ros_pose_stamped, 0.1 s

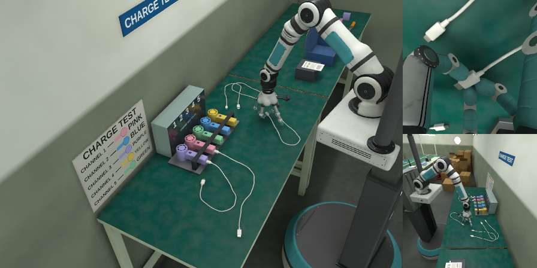R 548 -52 25, 0 0 -100, 50 87 0, 15, tips 0 -16 132, 102 -33 138, 9 13 132, -9 13 132, -102 -33 139. Base. Camera -248 1257 1218, 53 -54 -65, -75 -65 -7
pose: {position: {x: 0.5483, y: -0.0520, z: 0.0254}, orientation: {x: 0.259, y: 0.966, z: 0.001, w: 0.002}}
gripper: {position: 0.0155}
thumb: {thumb_x: 0.0000, thumb_y: -0.0160, thumb_z: 0.1318}
index: {index_x: 0.1023, index_y: -0.0334, index_z: 0.1383}
middle: {middle_x: 0.0087, middle_y: 0.0128, middle_z: 0.1321}
ring: {ring_x: -0.0091, ring_y: 0.0129, ring_z: 0.1322}
little: {little_x: -0.1016, little_y: -0.0330, little_z: 0.1388}
base: {forward: 0.0000, left: 0.0000, turn_left: 0.000}

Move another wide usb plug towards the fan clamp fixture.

pose: {position: {x: 0.5482, y: -0.0519, z: 0.0312}, orientation: {x: 0.259, y: 0.966, z: 0.001, w: 0.002}}
gripper: {position: 0.0007}
thumb: {thumb_x: 0.0000, thumb_y: -0.0133, thumb_z: 0.1301}
index: {index_x: 0.1022, index_y: -0.0333, index_z: 0.1384}
middle: {middle_x: 0.0078, middle_y: 0.0097, middle_z: 0.1304}
ring: {ring_x: -0.0084, ring_y: 0.0110, ring_z: 0.1308}
little: {little_x: -0.1016, little_y: -0.0329, little_z: 0.1389}
